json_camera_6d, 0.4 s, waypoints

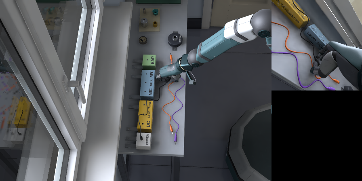R 146 -43 2047, 5 41 91, -99 -7 8, 8, tips 17 30 106, 18 63 108, 6 44 74. Camera 1766, -7 -49 -87
{"arm": {"position": [0.146, -0.043, 2.047], "rotation": [-0.101, 0.909, -0.404, -0.994, -0.073, 0.084], "gripper": 0.008, "thumb": [0.017, 0.030, 0.106], "index": [0.018, 0.063, 0.108], "middle": [0.006, 0.044, 0.074]}}

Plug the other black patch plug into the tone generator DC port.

{"arm": {"position": [0.146, -0.043, 2.049], "rotation": [-0.100, 0.909, -0.404, -0.994, -0.071, 0.086], "gripper": 0.001, "thumb": [0.017, 0.035, 0.106], "index": [0.018, 0.056, 0.107], "middle": [0.006, 0.044, 0.075]}}
